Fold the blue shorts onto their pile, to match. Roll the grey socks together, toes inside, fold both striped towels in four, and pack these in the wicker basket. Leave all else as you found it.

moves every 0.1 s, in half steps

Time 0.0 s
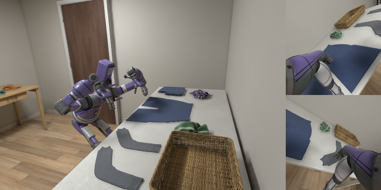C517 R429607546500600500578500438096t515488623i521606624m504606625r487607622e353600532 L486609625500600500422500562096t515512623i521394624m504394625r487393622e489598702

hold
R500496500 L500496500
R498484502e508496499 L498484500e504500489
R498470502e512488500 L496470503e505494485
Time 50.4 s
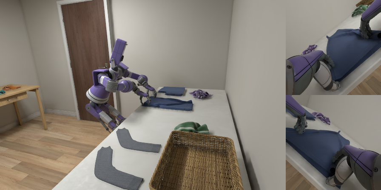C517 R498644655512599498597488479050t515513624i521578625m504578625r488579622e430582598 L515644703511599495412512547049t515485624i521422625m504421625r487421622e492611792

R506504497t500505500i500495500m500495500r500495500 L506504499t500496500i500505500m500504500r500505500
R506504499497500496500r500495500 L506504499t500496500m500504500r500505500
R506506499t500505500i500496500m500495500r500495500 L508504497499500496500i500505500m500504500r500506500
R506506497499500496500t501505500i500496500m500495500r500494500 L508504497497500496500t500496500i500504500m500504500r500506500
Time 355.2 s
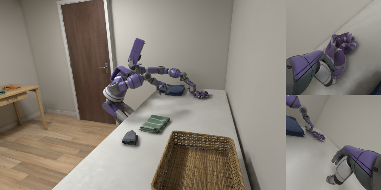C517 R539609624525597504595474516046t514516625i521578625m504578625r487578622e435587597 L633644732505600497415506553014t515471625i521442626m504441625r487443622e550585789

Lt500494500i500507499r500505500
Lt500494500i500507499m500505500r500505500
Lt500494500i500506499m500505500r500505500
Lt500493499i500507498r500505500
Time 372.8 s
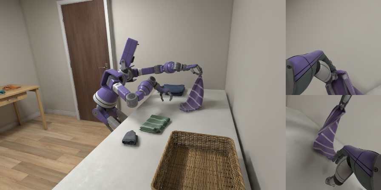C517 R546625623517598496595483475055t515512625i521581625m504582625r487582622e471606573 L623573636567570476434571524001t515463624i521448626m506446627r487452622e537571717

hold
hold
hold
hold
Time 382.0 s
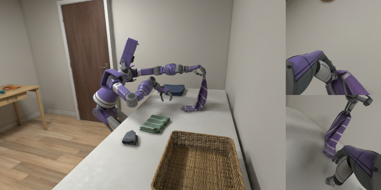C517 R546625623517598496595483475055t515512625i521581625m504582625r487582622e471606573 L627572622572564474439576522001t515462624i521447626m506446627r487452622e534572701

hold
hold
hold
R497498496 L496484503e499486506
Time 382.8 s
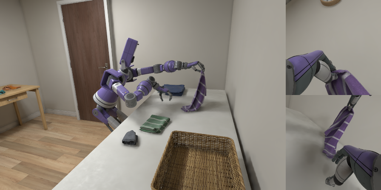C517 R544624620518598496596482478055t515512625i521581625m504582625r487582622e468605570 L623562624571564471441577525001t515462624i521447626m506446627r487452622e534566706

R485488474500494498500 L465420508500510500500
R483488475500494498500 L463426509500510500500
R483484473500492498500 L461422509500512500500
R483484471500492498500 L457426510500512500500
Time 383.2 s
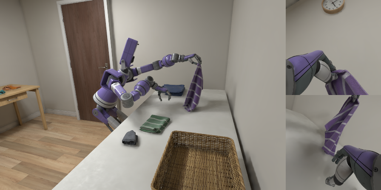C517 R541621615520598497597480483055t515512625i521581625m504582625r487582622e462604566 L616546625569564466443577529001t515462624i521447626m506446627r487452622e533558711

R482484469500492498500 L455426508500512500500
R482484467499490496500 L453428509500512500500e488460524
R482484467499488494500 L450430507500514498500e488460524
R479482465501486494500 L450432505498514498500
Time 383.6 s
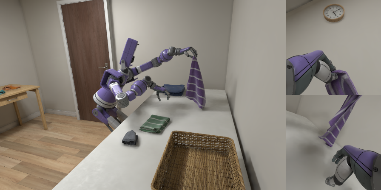C517 R538618608523597497597477490055t515512625i521581625m504582625r487582622e453601561 L606531627566564460446577534001t515462624i521447626m506446627r487452622e531550716

R479482461501486494500 L447434501498514498500
R478482459501486492500 L445438498498514498500
R478482459501486492500 L441438498500516498500
R476482460501484494500 L437448499500516498500
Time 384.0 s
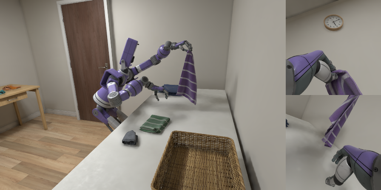C517 R533614600528596500596472500055t515512625i521581625m504582625r487582622e439597556 L594518626562562452451578538001t515462624i521447626m506446627r487452622e529545719

R478482459499484494500 L431454498498514498500e487476521
R479482461501488492500 L424468495498512500500
R479486465500490490500 L422474494500508500500
R482490469501492492500 L428484495e499498504
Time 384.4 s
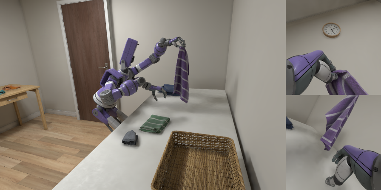C517 R529610592533594503594467509055t515512625i521581625m504582625r487582622e426591554 L579510625558561447455579542001t516462624i521447626m506446627r487453622e527541723

R486494476501492494500 L436488495500504500500
R491496481501494494500 L452496494
R494496489 L465496496
R497498494 L481498497
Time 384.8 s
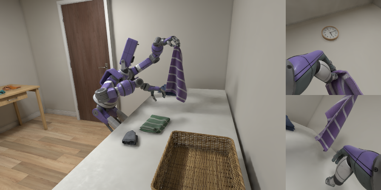C517 R527609589537593505592463513055t515512625i521581625m504582625r487582622e419588554 L568508624557561446455579542001t516462624i521447626m506446627r487453622e527541724

L494500499
hold
hold
hold
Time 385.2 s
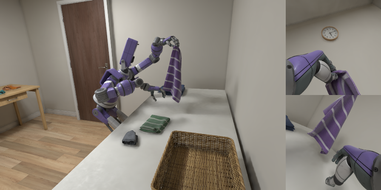C517 R527609588537593505592463513055t515512625i521581625m504582625r487582622e419588554 L567508624557561446455579542001t516462624i521447626m506446627r487453622e527540724

hold
hold
hold
hold
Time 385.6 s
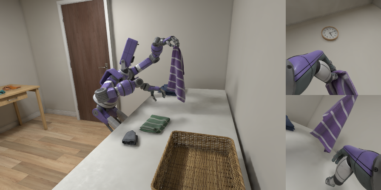C517 R527609588537593505592463513055t515512625i521581625m504582625r487582622e419588554 L567508624557561446455579542001t516462624i521447626m506446627r487453622e527540724

hold
hold
hold
hold
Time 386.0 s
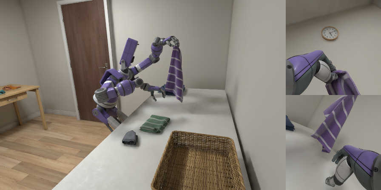C517 R527609588537593505592463513055t515512625i521581625m504582625r487582622e419588554 L567508624557561446455579542001t516462624i521447626m506446627r487453622e527540724

hold
hold
hold
hold
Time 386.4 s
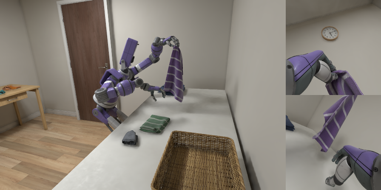C517 R527609588537593505592463513055t515512625i521581625m504582625r487582622e419588554 L567508624557561446455579542001t516462624i521447626m506446627r487453622e527540724

hold
hold
hold
hold
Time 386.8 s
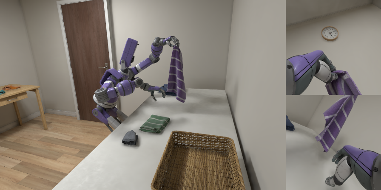C517 R527609588537593505592463513055t515512625i521581625m504582625r487582622e419588554 L567508624557561446455579542001t516462624i521447626m506446627r487453622e527540724

hold
hold
hold
hold
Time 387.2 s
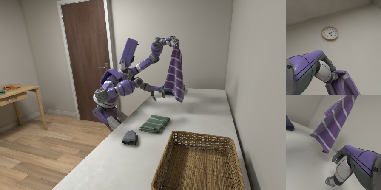C517 R527609588537593505592463513055t515512625i521581625m504582625r487582622e419588554 L567508624557561446455579542001t516462624i521447626m506446627r487453622e527540724

hold
hold
hold
hold
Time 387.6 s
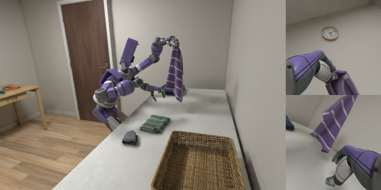C517 R527609588537593505592463513055t515512625i521581625m504582625r487582622e419588554 L567508624557561446455579542001t516462624i521447626m506446627r487453622e527540724

hold
hold
hold
hold
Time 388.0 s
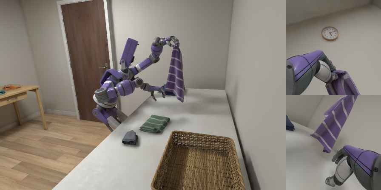C517 R527609588537593505592463513055t515512625i521581625m504582625r487582622e419588554 L567508624557561446455579542001t516462624i521447626m506446627r487453622e527540724

hold
hold
hold
hold
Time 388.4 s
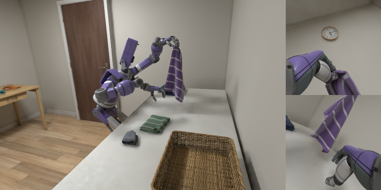C517 R527609588537593505592463513055t515512625i521581625m504582625r487582622e419588554 L567508624557561446455579542001t516462624i521447626m506446627r487453622e527540724

hold
hold
hold
hold
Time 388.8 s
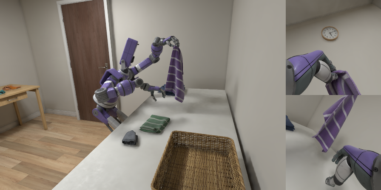C517 R527609588537593505592463513055t515512625i521581625m504582625r487582622e419588554 L567508624557561446455579542001t516462624i521447626m506446627r487453622e527540724

hold
hold
hold
hold
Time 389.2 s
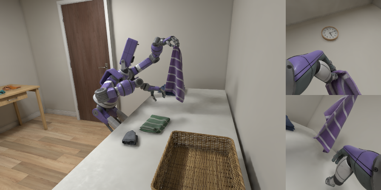C517 R527609588537593505592463513055t515512625i521581625m504582625r487582622e419588554 L567508624557561446455579542001t516462624i521447626m506446627r487453622e527540724

hold
hold
hold
hold
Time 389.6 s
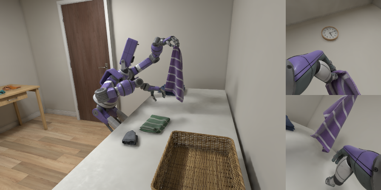C517 R527609588537593505592463513055t515512625i521581625m504582625r487582622e419588554 L567508624557561446455579542001t516462624i521447626m506446627r487453622e527540724

hold
hold
hold
hold
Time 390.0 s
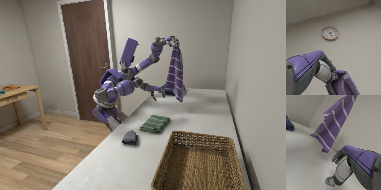C517 R527609588537593505592463513055t515512625i521581625m504582625r487582622e419588554 L567508624557561446455579542001t516462624i521447626m506446627r487453622e527540724

hold
hold
hold
hold
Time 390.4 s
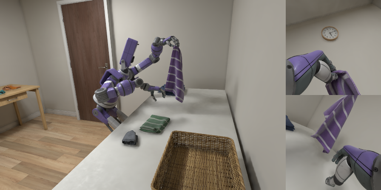C517 R527609588537593505592463513055t515512625i521581625m504582625r487582622e419588554 L567508624557561446455579542001t516462624i521447626m506446627r487453622e527540724

hold
hold
hold
hold
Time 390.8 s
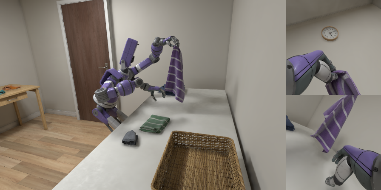C517 R527609588537593505592463513055t515512625i521581625m504582625r487582622e419588554 L567508624557561446455579542001t516462624i521447626m506446627r487453622e527540724

hold
hold
hold
hold
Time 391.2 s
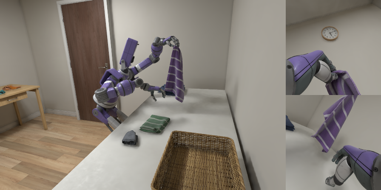C517 R527609588537593505592463513055t515512625i521581625m504582625r487582622e419588554 L567508624557561446455579542001t516462624i521447626m506446627r487453622e527540724

hold
hold
hold
hold
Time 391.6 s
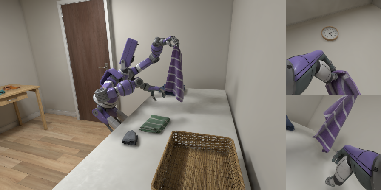C517 R527609588537593505592463513055t515512625i521581625m504582625r487582622e419588554 L567508624557561446455579542001t516462624i521447626m506446627r487453622e527540724

hold
hold
hold
hold
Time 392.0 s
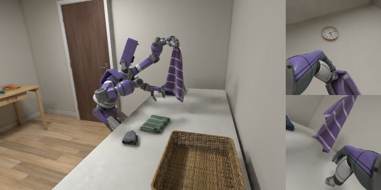C517 R527609588537593505592463513055t515512625i521581625m504582625r487582622e419588554 L567508624557561446455579542001t516462624i521447626m506446627r487453622e527540724

hold
hold
hold
hold
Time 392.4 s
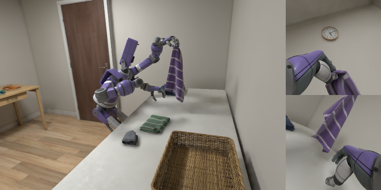C517 R527609588537593505592463513055t515512625i521581625m504582625r487582622e419588554 L567508624557561446455579542001t516462624i521447626m506446627r487453622e527540724

hold
hold
hold
hold
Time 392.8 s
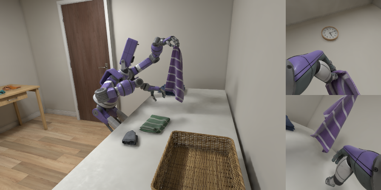C517 R527609588537593505592463513055t515512625i521581625m504582625r487582622e419588554 L567508624557561446455579542001t516462624i521447626m506446627r487453622e527540724

hold
hold
hold
hold
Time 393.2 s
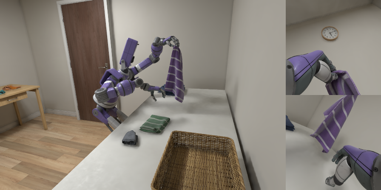C517 R527609588537593505592463513055t515512625i521581625m504582625r487582622e419588554 L567508624557561446455579542001t516462624i521447626m506446627r487453622e527540724

hold
hold
hold
hold
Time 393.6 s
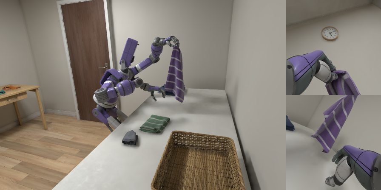C517 R527609588537593505592463513055t515512625i521581625m504582625r487582622e419588554 L567508624557561446455579542001t516462624i521447626m506446627r487453622e527540724

hold
hold
hold
hold
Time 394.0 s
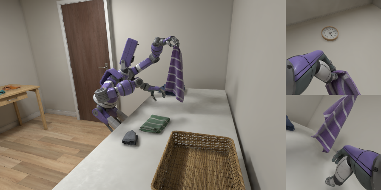C517 R527609588537593505592463513055t515512625i521581625m504582625r487582622e419588554 L567508624557561446455579542001t516462624i521447626m506446627r487453622e527540724

hold
hold
hold
hold
hold
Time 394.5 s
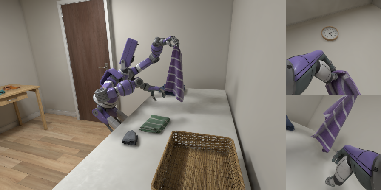C517 R527609588537593505592463513055t515512625i521581625m504582625r487582622e419588554 L567508624557561446455579542001t516462624i521447626m506446627r487453622e527540724

R500496500504504499500t500501500i500499500m500499500r500499500 L503500495
R500492500510510500500t500505500i500498500 L509500492
R502488500514516501500t500501500i500499500m500499500 L514500487
R504486501519522503500 L517500483
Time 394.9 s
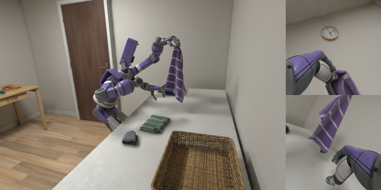C517 R527607588537592509593463503051t515514625i521580625m504581625r487581622e419588554 L569508622557562446455579542001t516462624i521447626m506446627r487453622e527540722

R507484503521524502500 L519500480
R507484503521526504500 L519500480500498498500
R505482503521526504500e516500499 L519498482
R505482505521524502500 L517498483
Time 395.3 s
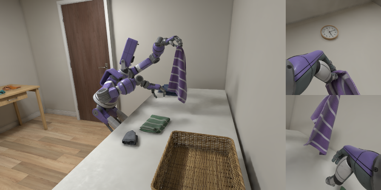C517 R528604589537591516592466480052t515513625i521580625m504581625r487581622e422589554 L573508618558561446455579542001t516462624i521447626m506446627r487453622e527540718

R507484505519524503500 L516500485
R509486506521524502500 L516502485498498500500
R509484504521524502500 L516500485
R507486505521524502500 L516500485500498498500
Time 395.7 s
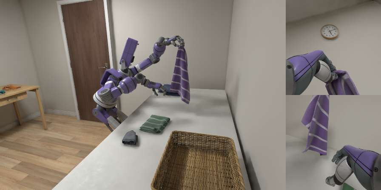C517 R530600591539589523587473460052t515513625i521580625m504581625r487581622e427590554 L577508615558561446455579541001t516462624i521447626m506446627r487453622e526541714

R507486507521526504500 L514500485
R509486506521524502500 L514500487
R509486506519524503500 L512498488498498498500
R507486507519524503500 L510498488
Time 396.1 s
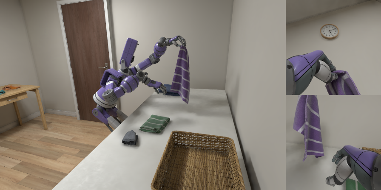C517 R532598592541586529579482441052t515513625i521580625m504581625r487581622e433592554 L579508612560560447455580540001t516462624i521447626m506446627r487453622e526541710

R508486509518526497500 L510500488
R510488508517526491500 L510500488
R510488510516524489500 L510500488
R510488512514524487500e523506504 L508498490
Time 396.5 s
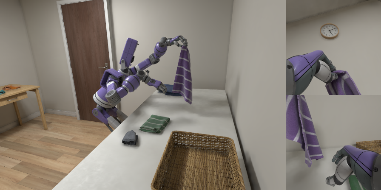C517 R534594594552580531566486426052t515513625i521580625m504581625r487581622e438594555 L582508610560560447455580540001t516462624i521447626m506446627r487453622e525541707

R511488514514526487500 L508500490
R511488514514526487500 L509500492
R513490514514526487500 L509500492498498498500
R513490516514526487500 L509500492
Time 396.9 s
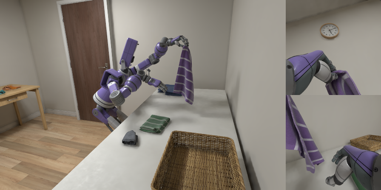C517 R537592597565571527549488414052t515513625i521580625m504581625r487581622e445596557 L583508608560559447456581539001t516462624i521447626m506446627r487453622e525541704

R515490516514526487500 L506500491
R515490518514524487500 L507498493
R516490520514524485500 L507498493
R516490520514526487500 L507498493
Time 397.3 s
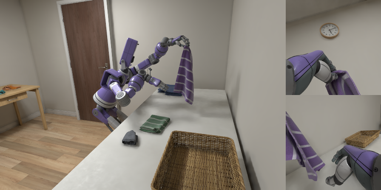C517 R540589600575562522533494406052t515513625i521580625m504581625r487581622e455599561 L585508607561559447455581539001t516462624i521447626m506446627r487453622e524541702

R515492518514524487500 L505500493
R515494516512520490500 L503500495500498498500
R512496512509516492500 L504500497
R508496509505512495500
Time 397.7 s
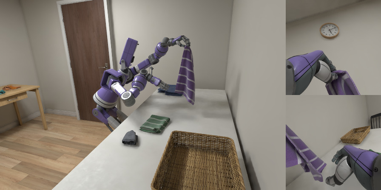C517 R543588603582555516519500402052t515513625i521580625m504581625r487581622e465601567 L586508606562559447456581538001t516462624i521447626m506446627r487453622e524541700

hold
hold
R500498500
hold
